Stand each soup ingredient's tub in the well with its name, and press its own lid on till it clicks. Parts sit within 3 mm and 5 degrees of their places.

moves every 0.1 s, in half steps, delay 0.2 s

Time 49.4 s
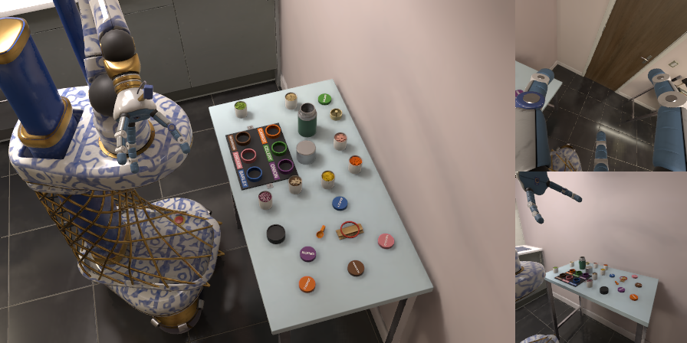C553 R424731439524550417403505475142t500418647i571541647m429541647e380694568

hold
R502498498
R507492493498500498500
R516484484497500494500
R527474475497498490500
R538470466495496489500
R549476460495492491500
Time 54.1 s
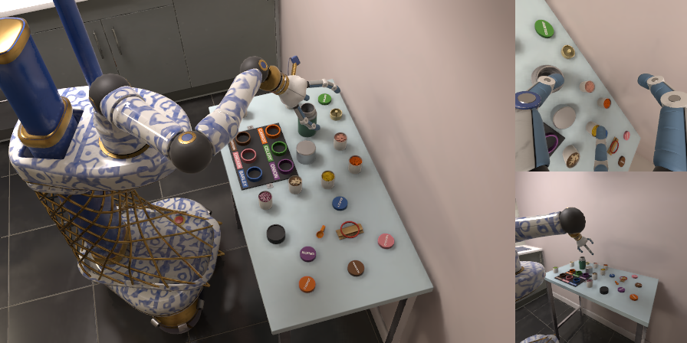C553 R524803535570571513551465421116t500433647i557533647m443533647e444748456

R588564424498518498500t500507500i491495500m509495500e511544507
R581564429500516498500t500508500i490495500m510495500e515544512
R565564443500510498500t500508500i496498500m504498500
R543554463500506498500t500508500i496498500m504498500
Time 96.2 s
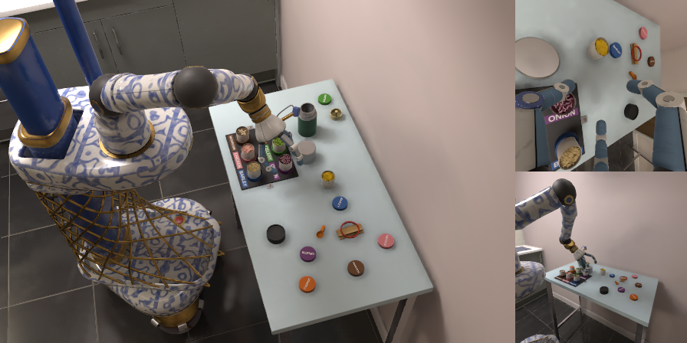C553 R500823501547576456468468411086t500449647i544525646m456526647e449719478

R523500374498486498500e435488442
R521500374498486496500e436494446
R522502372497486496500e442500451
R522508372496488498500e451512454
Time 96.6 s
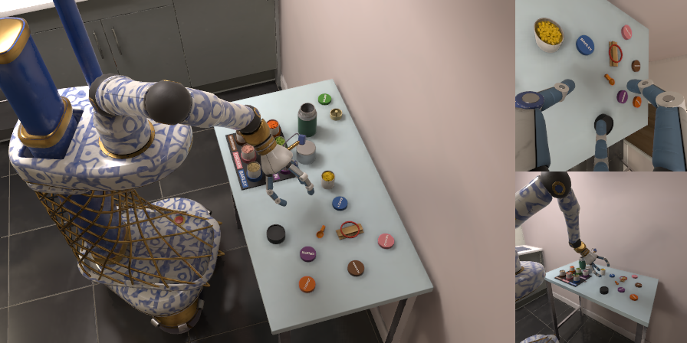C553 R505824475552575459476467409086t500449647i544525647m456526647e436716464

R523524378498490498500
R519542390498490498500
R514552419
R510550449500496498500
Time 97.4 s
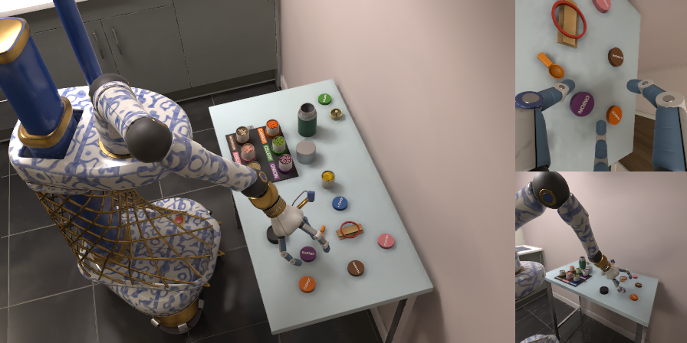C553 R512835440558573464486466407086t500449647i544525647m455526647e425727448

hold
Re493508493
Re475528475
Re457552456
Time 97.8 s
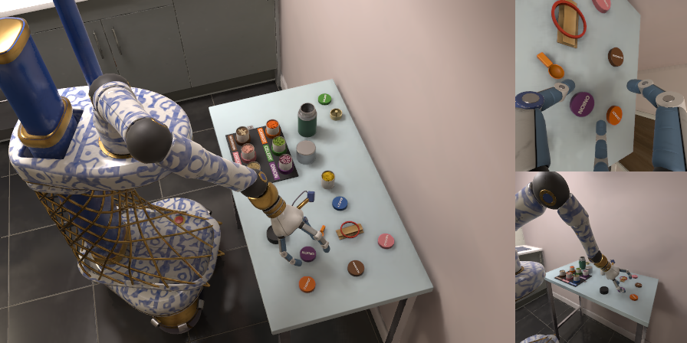C553 R512835440558573464486466407086t500449647i544525647m455526647e425727448

Re446570449
Re445582453
Re445592459
R498500498e448600467
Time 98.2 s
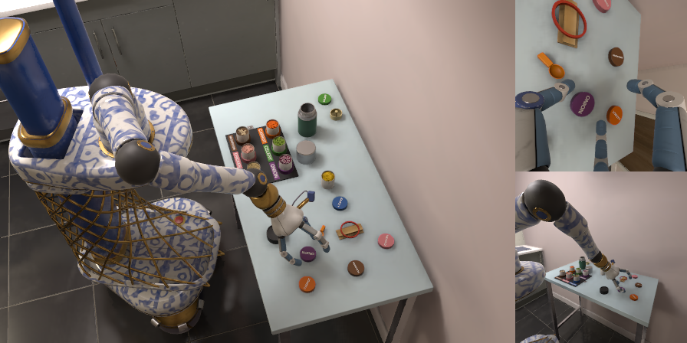C553 R512835440558573464486466407086t500449647i544525647m455526647e418736441

Re451610476
hold
hold
R500500500
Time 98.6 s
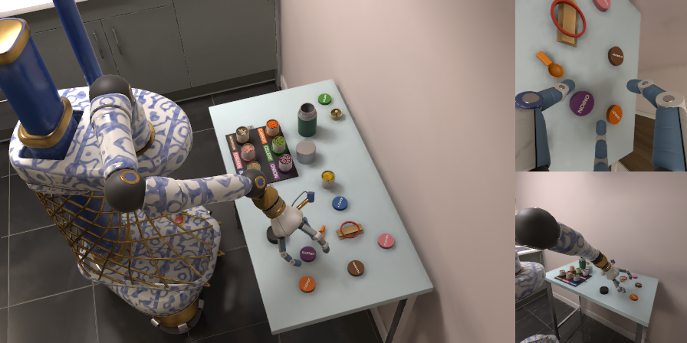C553 R512835440558573464486466407086t500449647i544525647m455526647e408753434

hold
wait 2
R498512504498502500500t500506500i495497500m505497500
R497526506t500511500i490494500m509494500
R499530506t500512500i490494500m510494500
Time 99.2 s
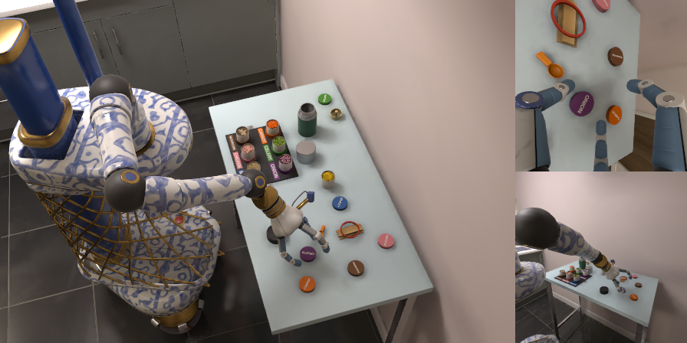C553 R512835440558573464486466407086t500449647i544525647m455526647e408753434

R500524502t500512500i490494500m510494500
R500516502t500512500i489494500m511494500
R500510500t500512500i489494500m511494500
R498508500i493496500
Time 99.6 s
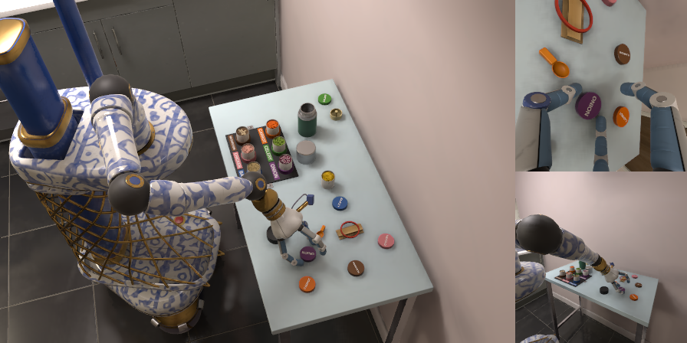C553 R511841441558573463485465407063t500461647i534520647m465520647e409757435

R498508498t500501499i498499499m503497498
Rm502496498
hold
hold
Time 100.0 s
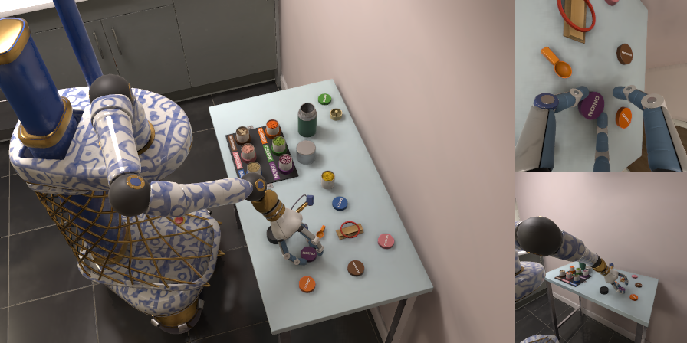C553 R512842441559572464485465407045t500470647i525514647m472519648e409758435

R498504500
R498498500
R498490502e498498500
R497472512500498500500
R495452528500494500500
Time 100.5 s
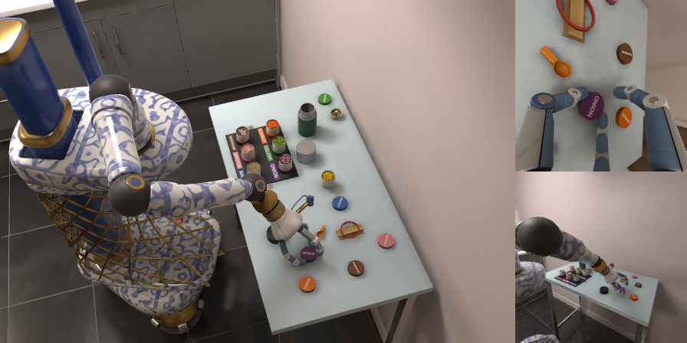C553 R511842441558572463485465407046t500469646i525515646m472518647e409758434

R491432553500482500500
R489428577500470500500e483440504
R485442593500462500500m502496499e481452504
R481462603500456500500e483462504
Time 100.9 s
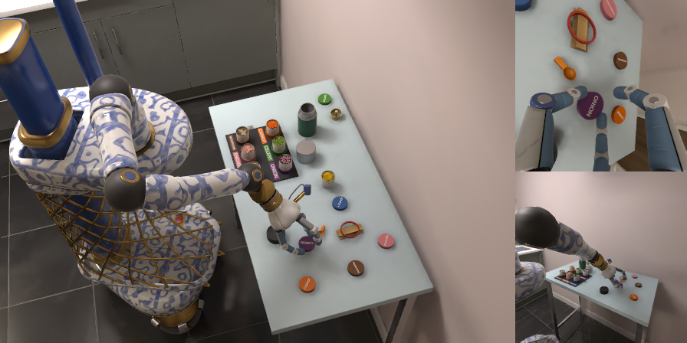C553 R510833447560572467490465407047t500468646i525515646m472517647e407751435

R481480606500452500500e491472505
R481494604502452500500e498482504
R483500603502452500500e505488505
R483500603502454500500e513488508
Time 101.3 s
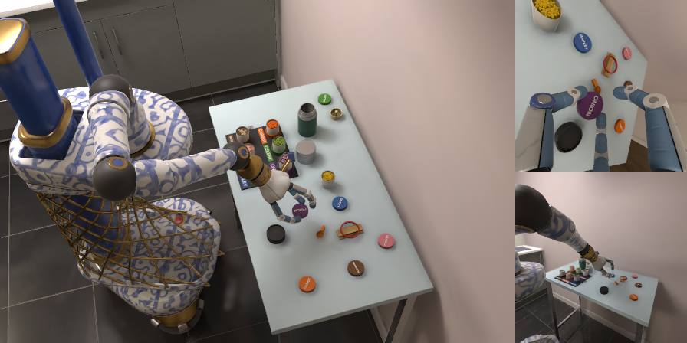C553 R507824465567572483514465407047t500468646i525515646m471517647e404742435

R483500607500454500500e521488509
R482500611500454500500e531488512
R482502615502456500500e540494515
R482506613502460500500e546502516
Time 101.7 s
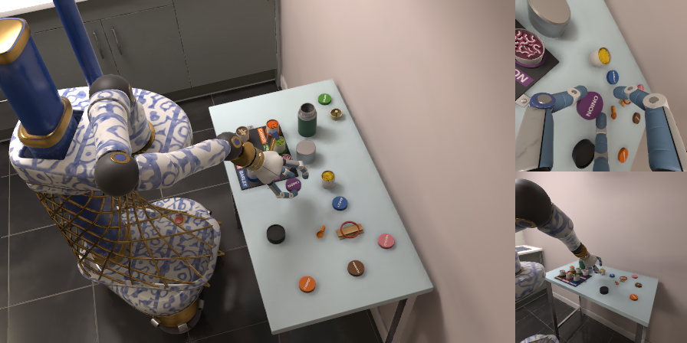C553 R503824490569572508547465419047t500468646i525515646m471517647e407740437

R487512591502472500500e543518511
R491518561500486500500e535528506
R494514532e522522503
Re508508501
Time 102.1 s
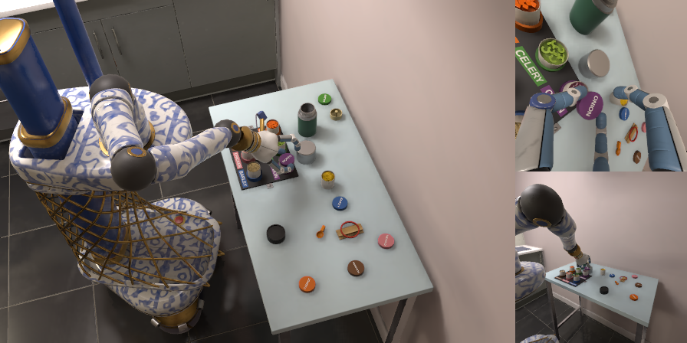C553 R499825513564572527567465434047t500468646i525515646m471517647e416741439

hold
hold
R500506498
R500512498
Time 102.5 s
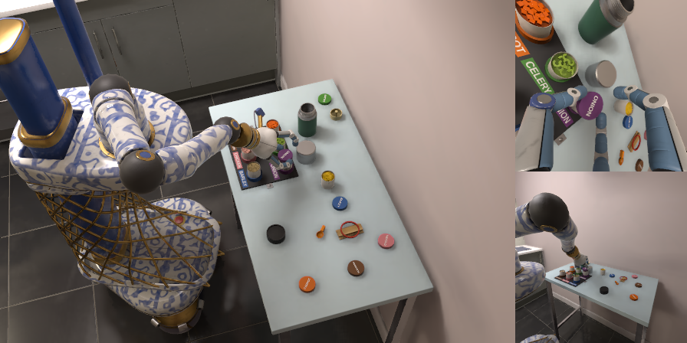C553 R498827517563572528568465436047t500468646i525515646m471517647e418743440

R502514498
R502512500
R500512500
R498512500
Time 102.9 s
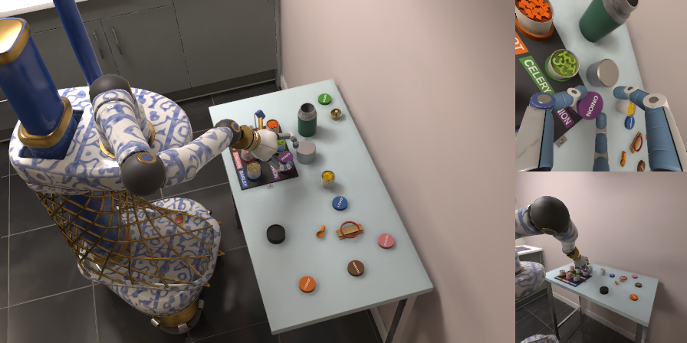C553 R498829517563572528568465436047t500468646i525515646m471517647e419745439

R500510500
R500508500e500510498
Re498510498
hold
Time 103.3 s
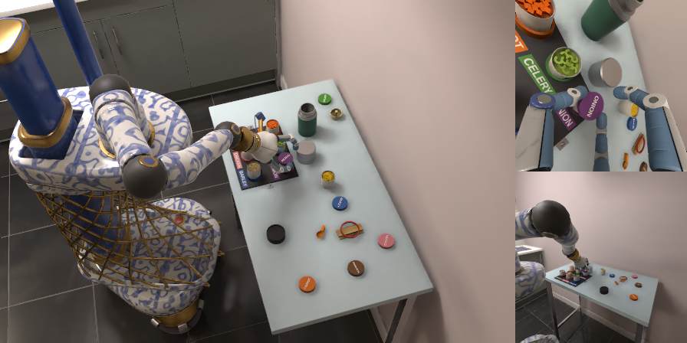C553 R498831517563572528568465436046t500469646i525515646m472517646e419747439

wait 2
Rt500501500m500498500
R502500500t500499500m501500500
R502498500i501501500m499500500
R500492500t500498500i502501500m498500500
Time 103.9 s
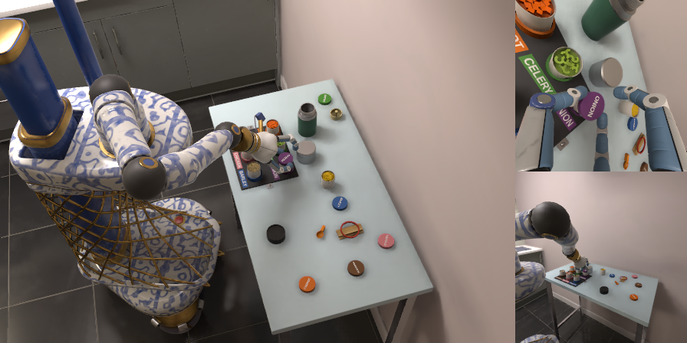C553 R498831517563572528568465436046t500469646i525515646m473518646e419748439

R500472500t500498500i503502500m497501500
R501452494t500497500i503502500m497501500
R503454462500504500500t500491500i509505500m492504500e468442502
R507470426500510500500t500486500i513508500m488505500e448454494
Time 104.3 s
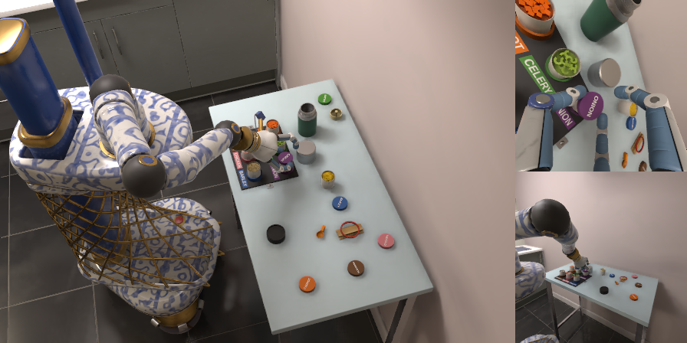C553 R498829517563572528568465436050t500467646i527516646m471519646e419745439

R510484399502522500500t500485500i515508500m487506500e443476489
R512494387500532500500e443488485
R511498380500538500500e449504486
R511500380500542498500
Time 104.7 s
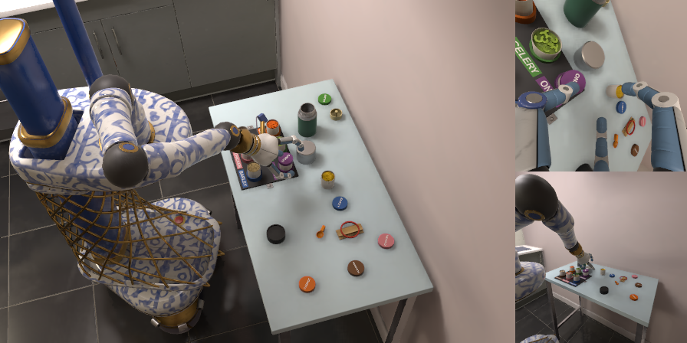C553 R499822506565572525565465432071t500456646i537521646m462523646e410736439

R512500383500544498500m499500500
R512500389498546500500e477514491
R511500391498546500500e485516492
R511500391498546500500e491518493
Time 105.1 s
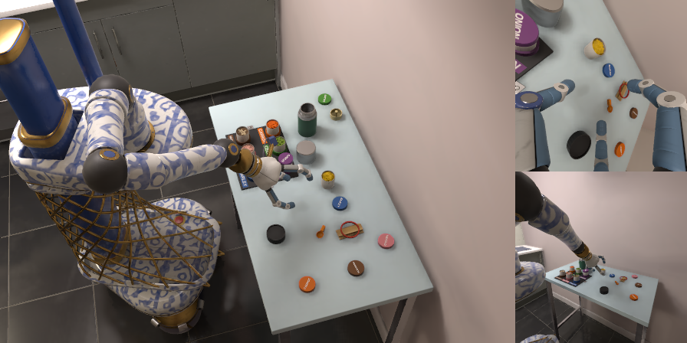C553 R503822478570572504540466415086t500449646i544525646m456526646e400737436

R512498389498546500500e497514496
R512500387498546498500e506514499
R512506385498546498500e510518497
R514516387500542500500e517526496
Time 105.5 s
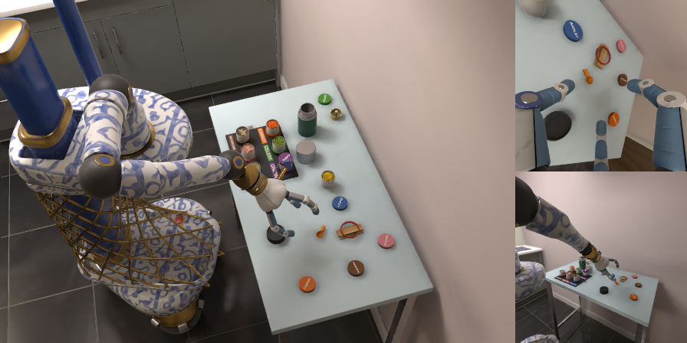C553 R505822457568572484514465407086t500449646i544525646m456526646e398740435

R513536391500540500500e523542495
R510554402498534500500e527552495
R509558429498522500500e525552497
R506550454498512500500e514542498
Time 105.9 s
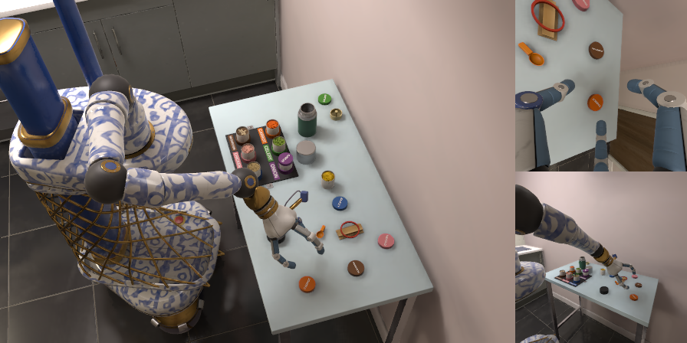C553 R508824432559572464485466407086t500449646i545525646m456526646e401745434

R503530478
hold
hold
hold
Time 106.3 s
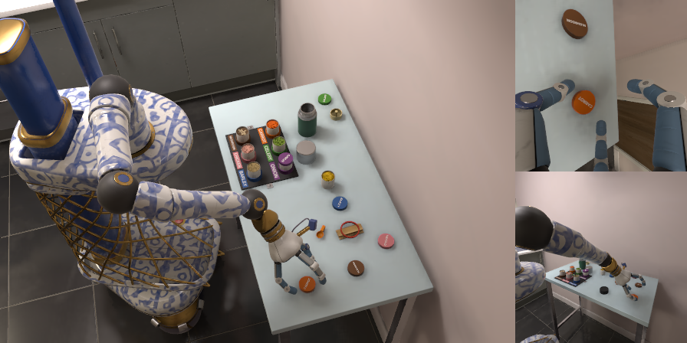C553 R509835418554571455472465411086t500449646i545525646m456526646e404753433

hold
hold
R502514500t500506500i495497500m505497500
R504526500t500512500i490494500m510494500
R504530500t500512500i489494500m510494500
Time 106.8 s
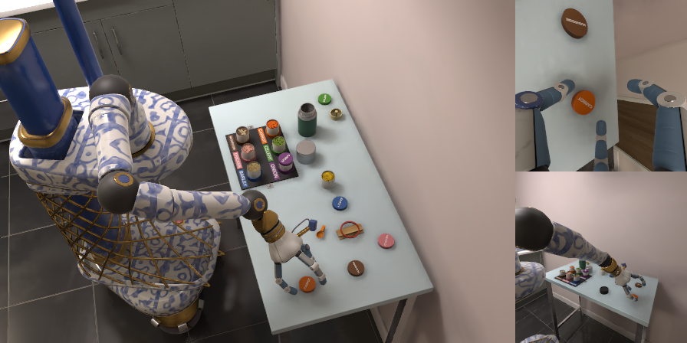C553 R509835418554571455472464411086t500449646i545525646m456526646e404753433

R500524500t500512500i490494500m510494500
R500518500t500511500i490495500m510494500
R500510500t500511500i490495500m510494500
R500508498t500510500i490495500m510494500
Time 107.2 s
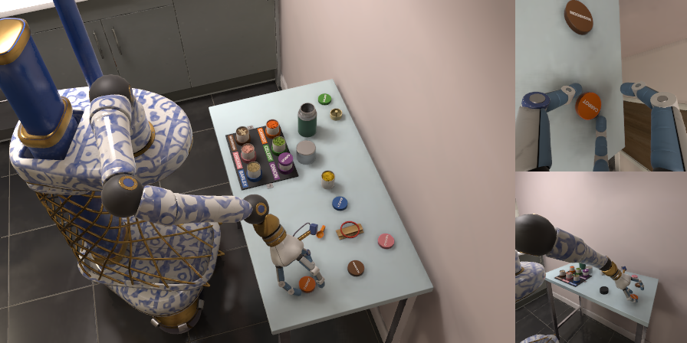C553 R510841418554571455472465411062t500462646i534519646m466520647e406757434

R500506498500500500500t500499500i499500500m501498499
Rt500498499m501496498
R498506498500500500500i503501500
hold
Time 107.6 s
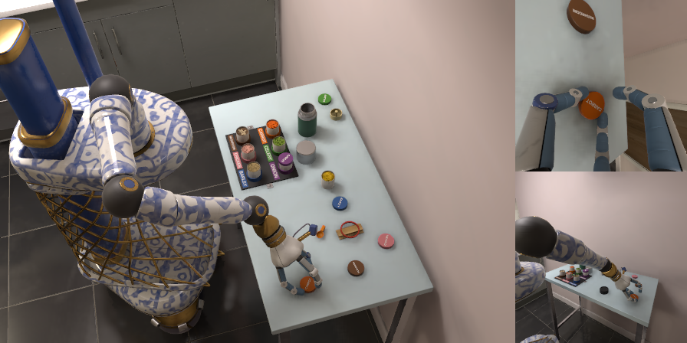C553 R510842418554571455472465411045t500470646i524514646m473519648e406758434

R498504500t500499501
R500498500
R500488502e498494500
R498468516e492482499
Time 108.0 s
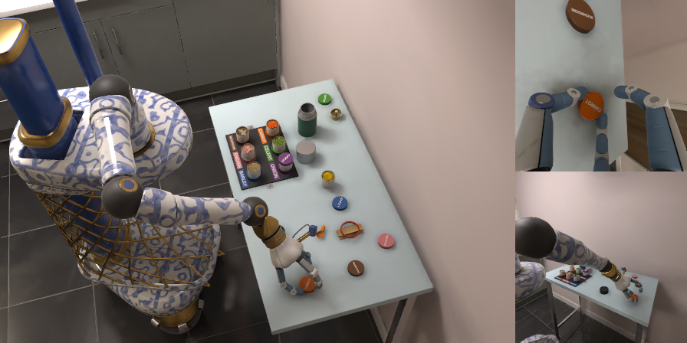C553 R510842418555571455472465411047t500469645i527515646m472518646e405758433

R496446534500498500500t500503500i499500500m503497500
R491430561500494500500
R487424589500490500500t500504499e489442505
R484444611500486500500e495456505
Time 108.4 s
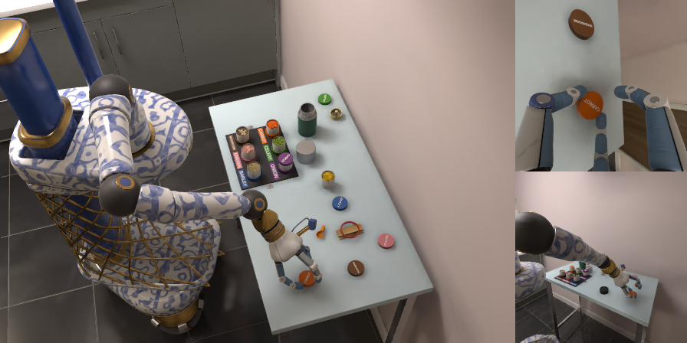C553 R509836421555571456472465410048t500467646i527515646m472517646e404754433

R483468623500484500500e509474507
R482486631500484502500e518492504
R482494635500482502500e530504506
R482500635500482500500e541508509
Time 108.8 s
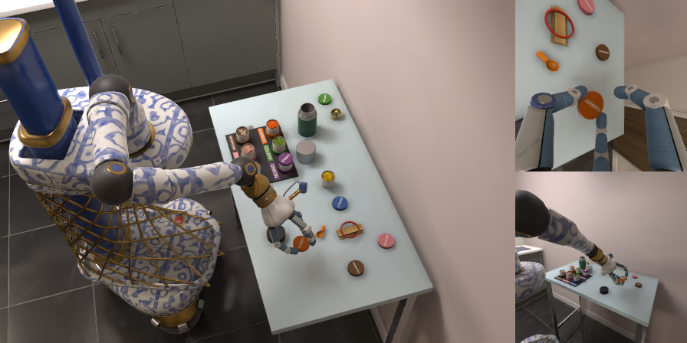C553 R506824443559571460480465408047t500468646i526515646m472517647e403745434

R481502637502482500500e553508514
R482502635502480500500e560512519
R482500633500480500500e568516522
R482500633500480500500e575518529
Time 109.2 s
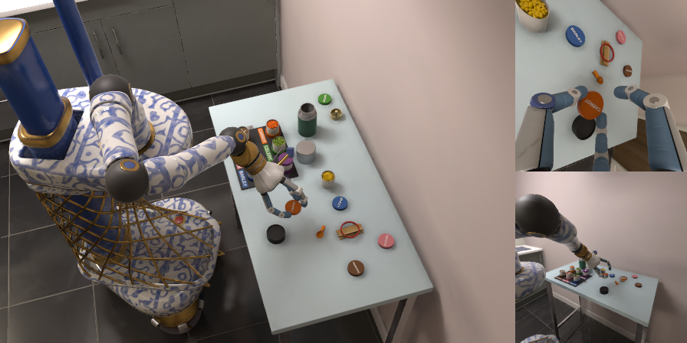C553 R502823471563571468492465407047t500468646i526515646m472517647e411746436

R482500633500480500500e584520538
R480500633502482502500e590522551
R482500633502482502500e593526560
R482502633500482500500e596524570
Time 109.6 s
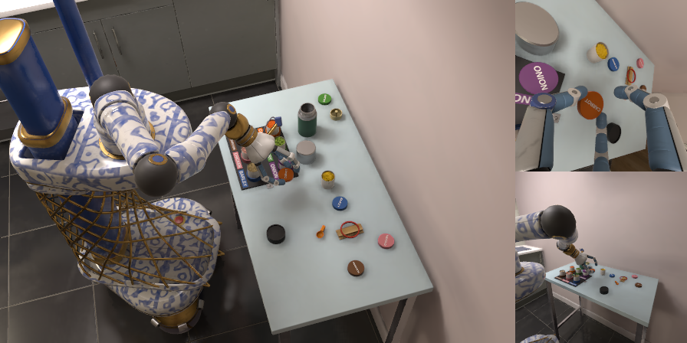C553 R497823499567570477505465407047t500468646i526515646m472517647e427750443

R482500631500484500500e596524586
R480502633500486500500e593532596
R482504629502488500500e584530607
R485512603502490500500e561528592
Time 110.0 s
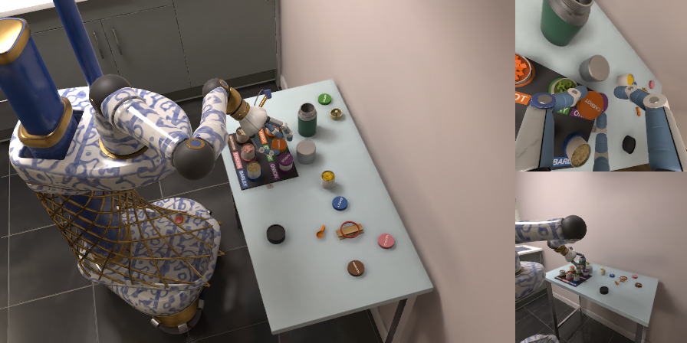C553 R493823527569571486517465408047t500468646i526515646m472517647e447755458

R489518571e542524570
R494514535e519518539
R499504512500498500500e505510513
Re500502500
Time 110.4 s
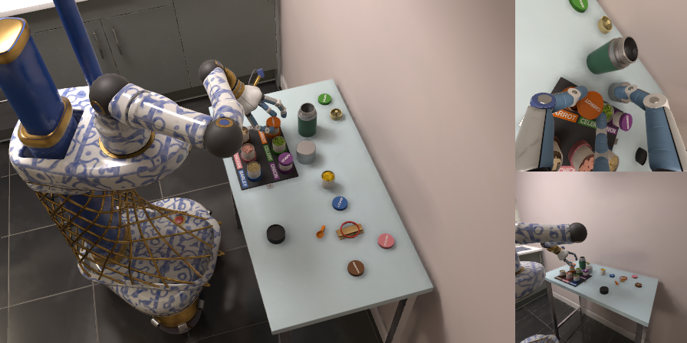C553 R490826548570571490523465409047t500468646i526515646m472517647e461761477

hold
R500502500m502496499
R498506502500500496500
R496512502501500494500
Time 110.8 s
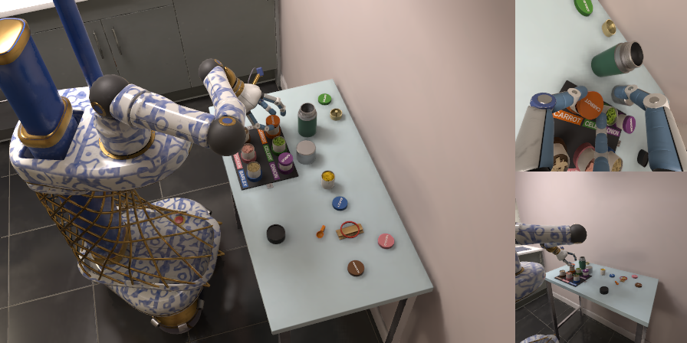C553 R490827550570571491524465409047t500468646i526515646m472517647e461762478

R496514502501500494500
R498514500
R500512500
R500510500
